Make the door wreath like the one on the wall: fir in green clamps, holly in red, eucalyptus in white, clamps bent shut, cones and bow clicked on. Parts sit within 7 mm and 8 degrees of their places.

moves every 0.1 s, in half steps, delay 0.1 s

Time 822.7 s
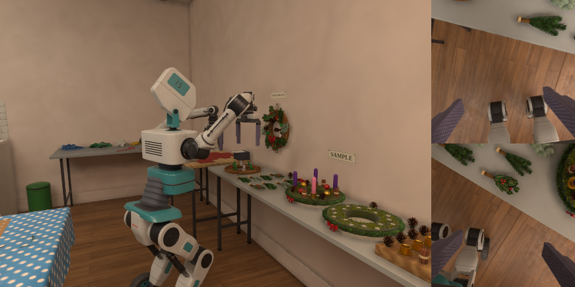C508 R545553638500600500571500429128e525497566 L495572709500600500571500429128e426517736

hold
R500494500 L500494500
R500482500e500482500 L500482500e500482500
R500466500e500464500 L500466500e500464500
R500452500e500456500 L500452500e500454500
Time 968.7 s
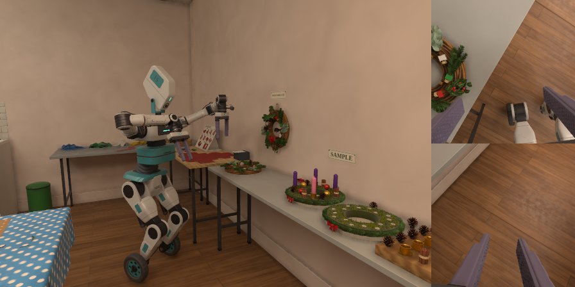C508 R453575638536586465430500429044e371515614 L509553728500600500450500413128e492505799

B481501426
B482501429
B482501433
B483501437
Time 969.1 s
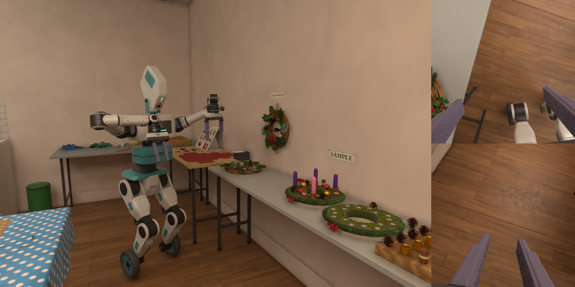C508 R420575629527586457415500447044e334515624 L494553704500600500432500427128e494505777

B485501441
B486501446
B487501451
R502500501 L502500501 B488501456
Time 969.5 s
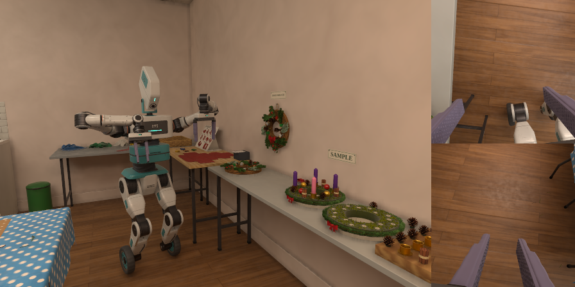C508 R392575628519586453407500463044e307515639 L479553688500600500420500441128e492505760

B490500461
L502500501 B491500467
B493500473
B494500478
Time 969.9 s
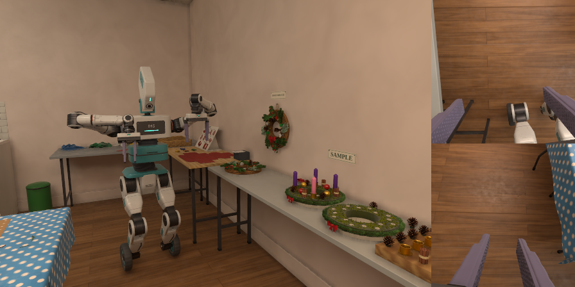C508 R374575630513586451403500475044e291515651 L468553679500600500413500451128e489505749

R502500501 L502500501 B496500484
R503500499 L502500501 B498500490
hold
hold
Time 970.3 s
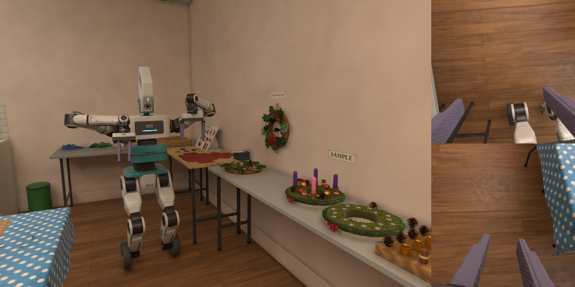C508 R366575632510586451402500480044e285515656 L463553676500600500411500455128e488505744

hold
hold
hold
B503500500
B508500499
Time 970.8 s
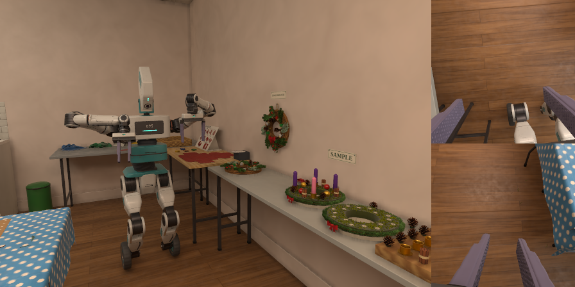C508 R367575631510586451402500480044e285515656 L463553676500600500411500455128e488505744

B514500498
B520500497
B525500497
B531500497
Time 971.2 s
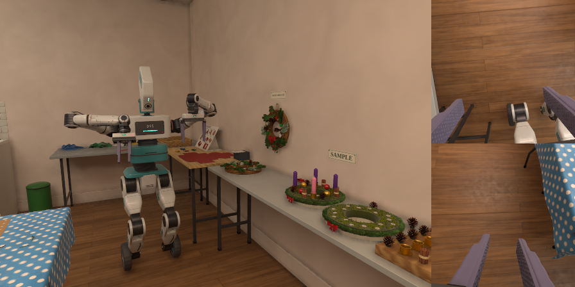C508 R368575627510586450402500480044e287515652 L465553671500600500410500456128e490505739

B536500496
B541500495
B545500495
B549500494
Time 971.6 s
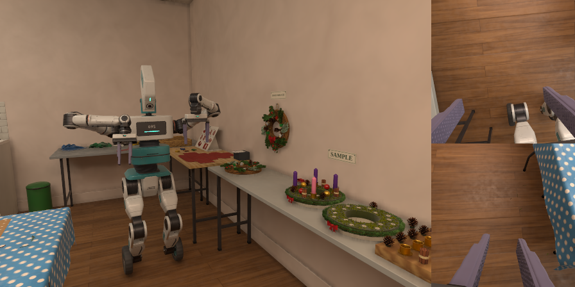C508 R373575613509586450402500481044e292515639 L470553656500600500410500457128e497505723

B554499494
B558499493
B561499493
B564500492
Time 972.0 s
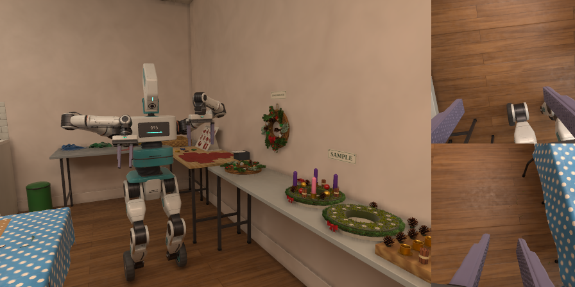C508 R380575595509586450401500483044e300515619 L477553636500600500409500458128e506505700

B566500492
B568500492
B571499492
B572499492
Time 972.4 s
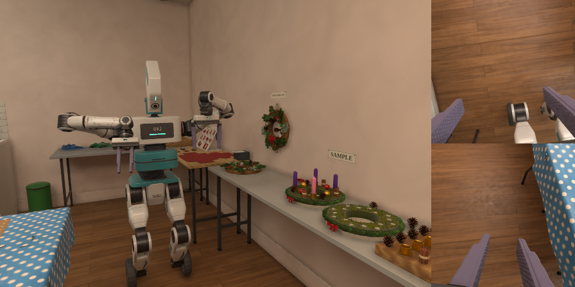C508 R389575565507586450401500486044e309515595 L488553604500600500408500461128e517505671

B573499491
B573500491
B573500491
B573500492
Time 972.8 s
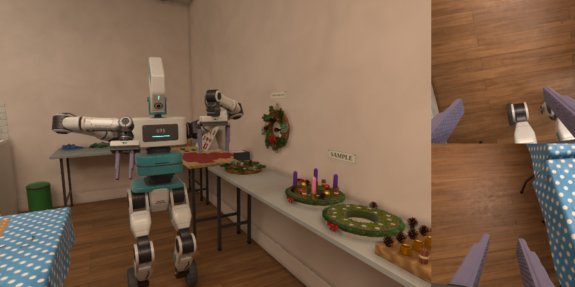C508 R398575536506586450401500488044e319515568 L498553572500600500407500463128e529505638

B572499492
B571499492
B569499492
B566500492
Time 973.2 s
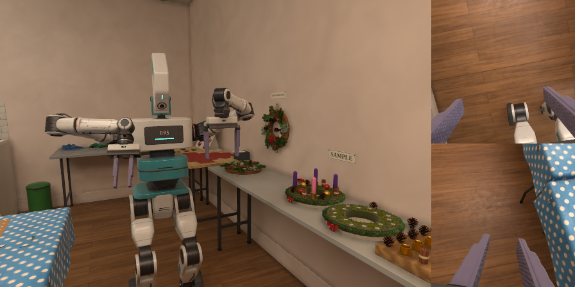C508 R406575507505586450400500491044e328515540 L507553540500600500406500466128e539505605

B563500492
B561500493
B558499494
B554499494
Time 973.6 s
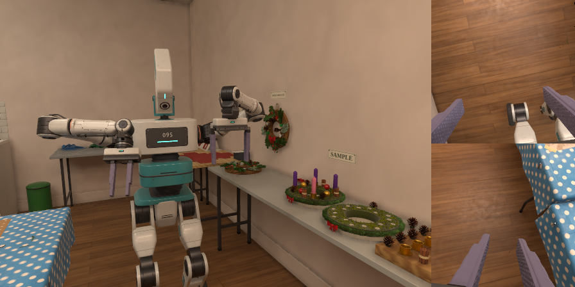C508 R413575480503586450400500493044e335515516 L514553512500600500405500468128e548505576

B549500494
B545500494
B540500495
B535500496
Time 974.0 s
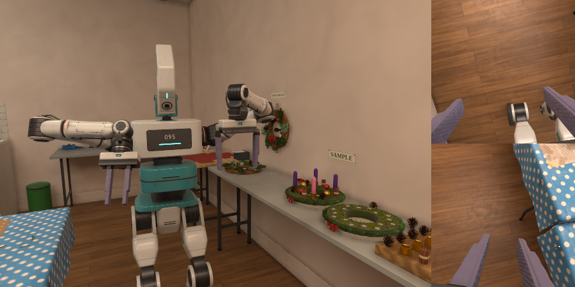C508 R417575460503586450400500495044e340515497 L519553489500600500405500470128e554505553

B530500497
B525500497
B520500498
B514500498
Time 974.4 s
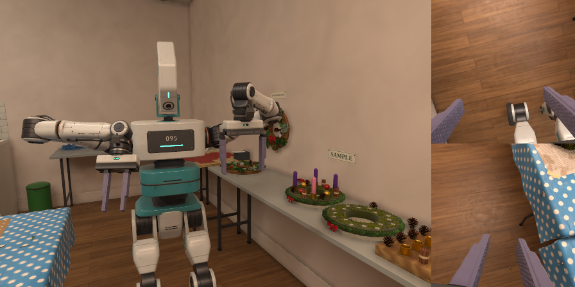C508 R420575448502586450400500496044e343515485 L522553476500600500404500470128e558505538

B508500499
hold
B502500505
B505500511
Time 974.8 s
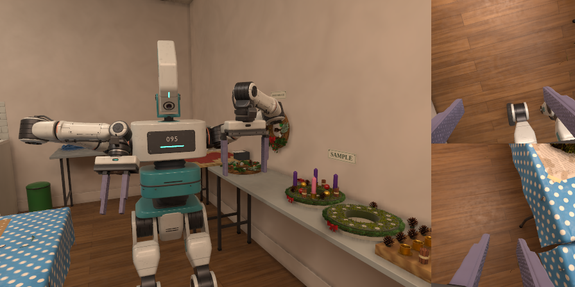C508 R421575443502586450400500496044e344515481 L523553471500600500404500471128e559505534

B510500519
B514500526
R502500499 L502500500 B517500533
B520501539
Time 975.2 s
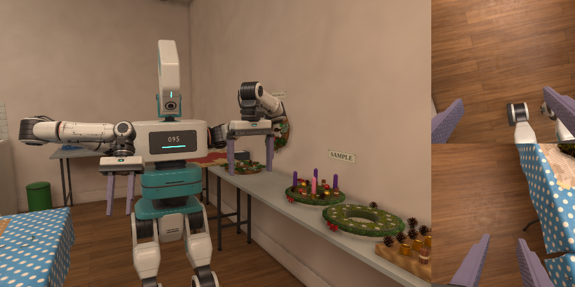C508 R427575440504586450400500492044e350515473 L528553472500600500406500467128e562505537

B523501545
B526501551
B529501556
R502500501 L502502501 B532502561
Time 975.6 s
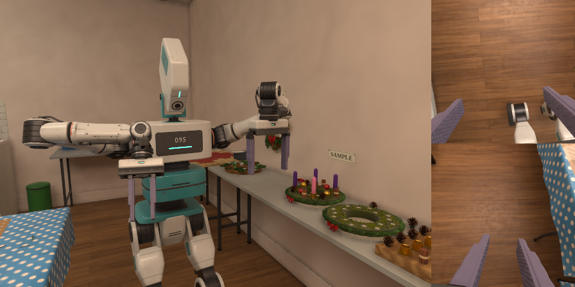C508 R450575429511586451402500478044e368515452 L545553476500600500411500453128e569505544

B534502566
B536503571
B537503575
B539503577
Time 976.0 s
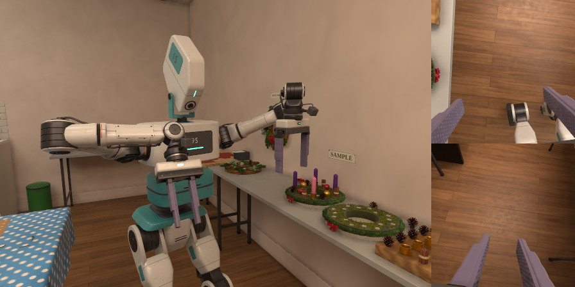C508 R480575421519586454408500461044e400515426 L566553483500600500421500439128e578505557

B540503579
B541503581
R501500501 B542503583
R501500501 B543503584
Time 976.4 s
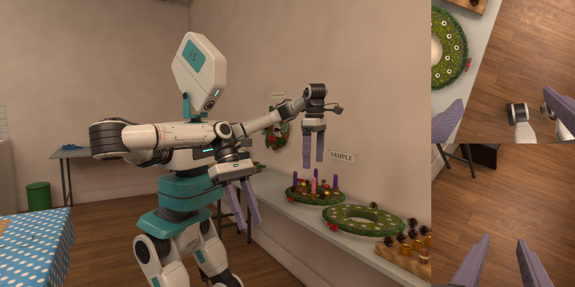C508 R527575419531586461421500438044e443515405 L593553502500600500440500420128e585505574

B543503584
B542503583
B541503581
B540503580
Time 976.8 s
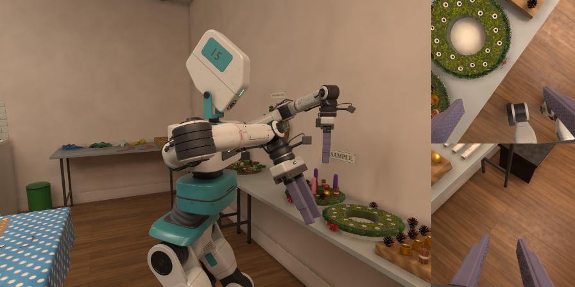C508 R566575427539586468437500422044e494515394 L612553522500600500459500409128e587505594

B539503578
B538503575
B537503571
B534502567
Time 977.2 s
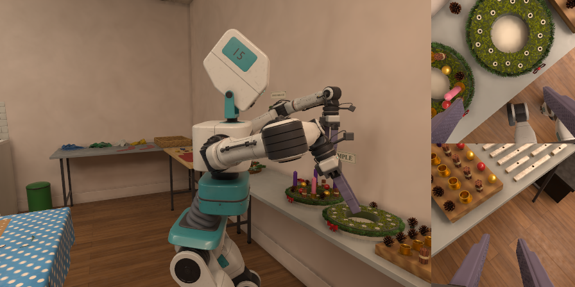C508 R608575448546586480460500408044e541515395 L627553552500600500485500401128e585505612

B531502562
L498498500 B529501557
B527501552
R500500498 B524501546
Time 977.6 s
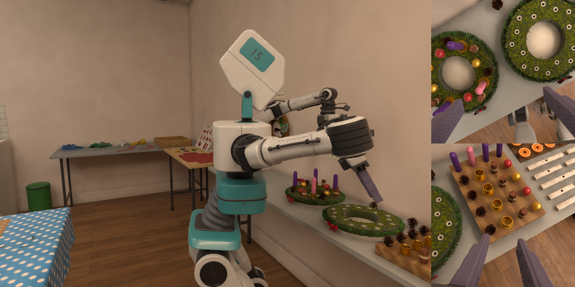C508 R635575469549586489479500402044e579515405 L633553575500600500504500400128e580505626

L500500498 B520501540
B517501534
B513500527
B510500520
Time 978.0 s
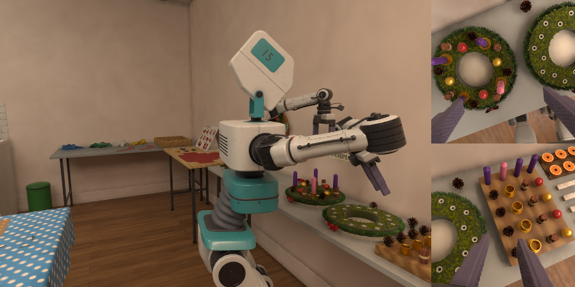C508 R649575486550586495491500400044e602515415 L634553591500600500517500401128e576505634

R498500498 B507500513
R498500498 L500498498
hold
hold
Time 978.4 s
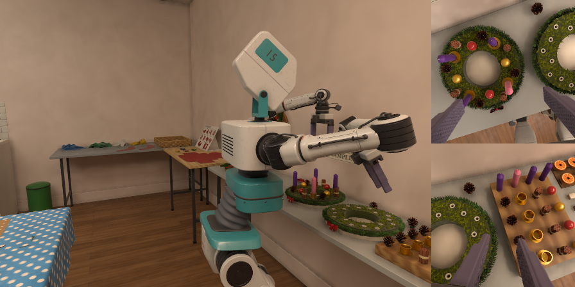C508 R654575492550586498495500400044e610515419 L634553596500600500521500402128e574505637

hold
hold
hold
hold
L513510490502498496494
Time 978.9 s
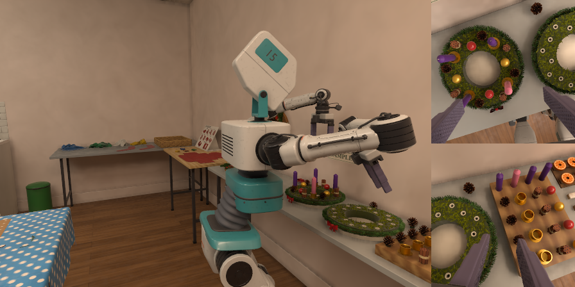C508 R654575491550586498495500400044e609515418 L634553595500600500521500402128e574505637

L531522478503496490478
L553538460506494483500
L572550445509492475461
L582556438512490471500
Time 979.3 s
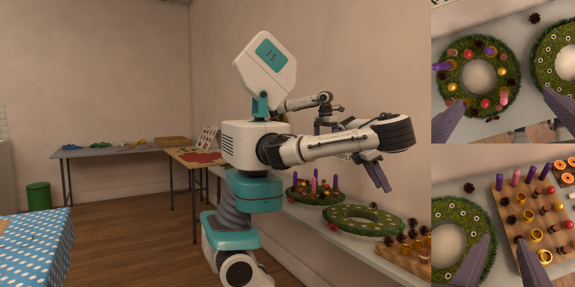C508 R654575491550586498495500400044e610515418 L641558591507600503524501403118e578506634

L587558434510488471476
L587558434508488469500
L587560436508490469486
L584566442508492471500
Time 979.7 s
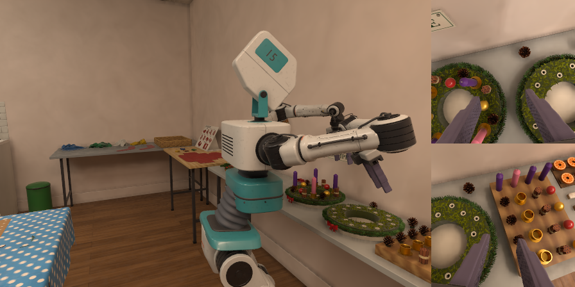C508 R654575491550586498495500400044e610515419 L659570577527596512533503405072e588509622

L581576450505494474494
L573588467505494478500e533542448
L565598484502496484500
L553602499
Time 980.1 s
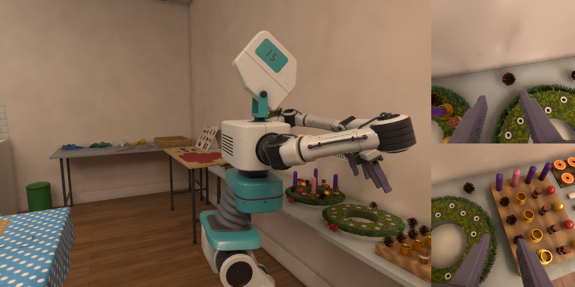C508 R654575491550586498495500400044e610515419 L676587566543589519538501408052e597516609

L541602509501500496500
L529580514
L519552510
L509524505
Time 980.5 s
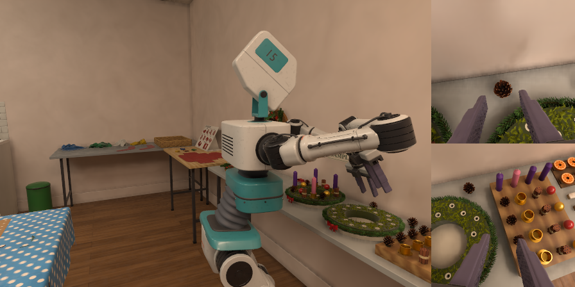C508 R654575491550586498495500400044e610515419 L685606566545587520539501408052e601529603

hold
hold
hold
L507516505
L515532508
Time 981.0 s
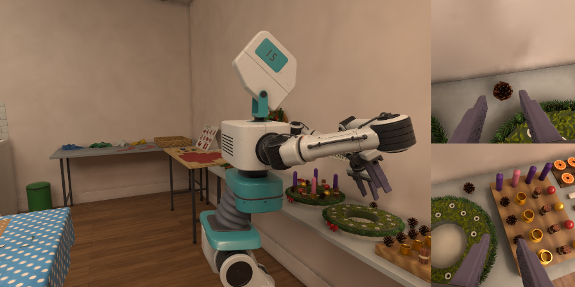C508 R654575491550586498495500400044e610515418 L687610567546587519539500408052e601531602

L523546511
L527550511
L523548511
L519536508
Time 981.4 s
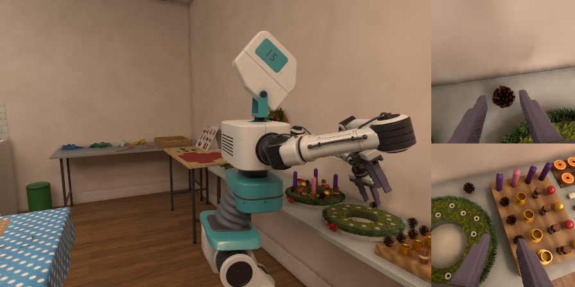C508 R654575491550586498495500400044e610515418 L691619570546587519539500408052e602538598

L512518503
L504506501
L500500500
L500500500500500500460
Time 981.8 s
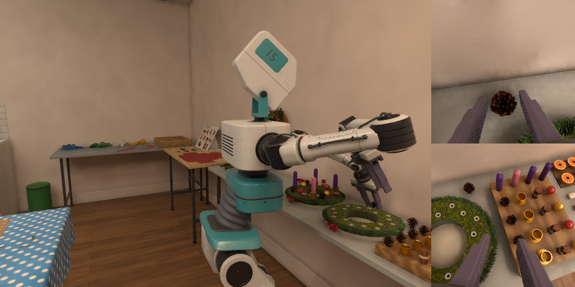C508 R654575491550586498495500400044e610515418 L694624571546587519539500408052e602542595

L500498500500500500460
L500500500500500500460
L500500500500500500460
L500500500500500500490
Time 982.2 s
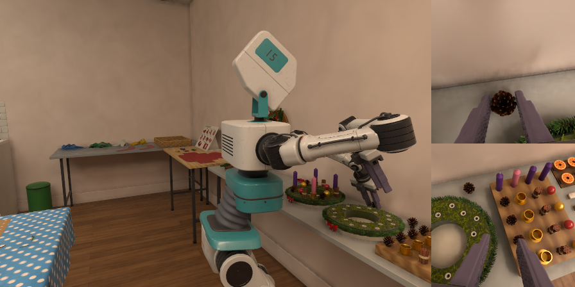C508 R654575491550586498495500400044e610515418 L694624571546587519539500408040e602542596

L500500500500500500490
L500500500500500500490
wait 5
L500482500
L500458500
L500424500
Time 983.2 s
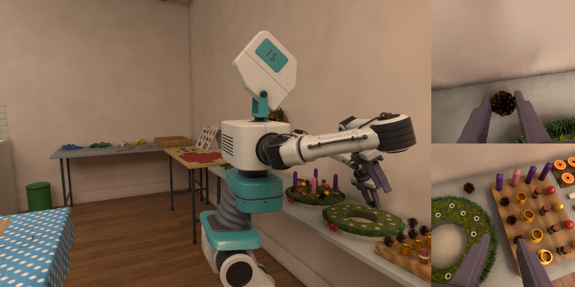C508 R654575491550586498495500400044e610515418 L694621571546587520539500408037e602541596

R502500502 L500396500
R515502512 L500380500
R531504528500498500503 L496378499
R553506547 L487380506500500500500
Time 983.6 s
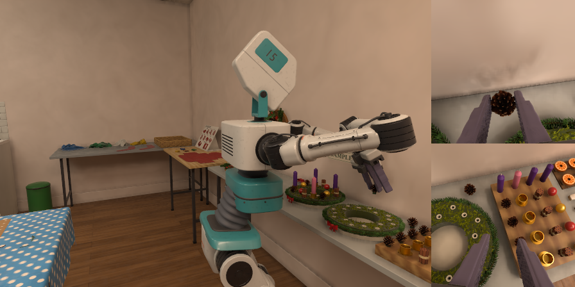C508 R655575492550586498495500400044e610515420 L694602571546587519538500408037e602529599

R569508561500496500505 L470386514500502500500
R576508570 L440410527500504500500
R580508571500496500500 L413438537500506502500
R580514571500494498500 L395466545500508502500
